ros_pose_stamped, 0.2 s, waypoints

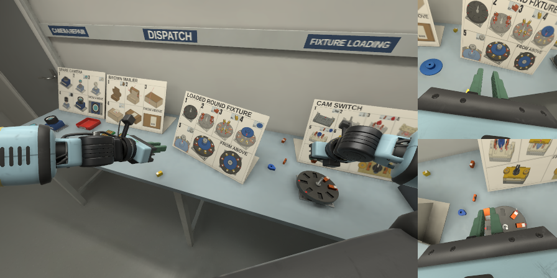R 431 -494 148, 51 -25 -82, -43 -91 1, 13. L 559 69 194, 58 -58 -57, -71 -70 -1, 20. Base. Head -12 40. Camera 121 -18 574, 75 -16 -64, -21 -98 0
right_pose: {position: {x: 0.4310, y: -0.4942, z: 0.1477}, orientation: {x: 0.931, y: -0.207, z: 0.292, w: 0.069}}
right_gripper: {position: 0.0130}
left_pose: {position: {x: 0.5589, y: 0.0692, z: 0.1943}, orientation: {x: 0.816, y: -0.344, z: 0.428, w: 0.177}}
left_gripper: {position: 0.0200}
base: {forward: 0.0000, left: 0.0000, turn_left: 0.000}
head: {pan: -0.210, tilt: 0.696}

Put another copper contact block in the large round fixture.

right_pose: {position: {x: 0.4310, y: -0.4944, z: 0.1478}, orientation: {x: 0.931, y: -0.207, z: 0.292, w: 0.069}}
right_gripper: {position: 0.0002}
left_pose: {position: {x: 0.5589, y: 0.0690, z: 0.1943}, orientation: {x: 0.816, y: -0.345, z: 0.428, w: 0.177}}
base: {forward: 0.0111, left: 0.0180, turn_left: 0.000}
head: {pan: -0.209, tilt: 0.697}
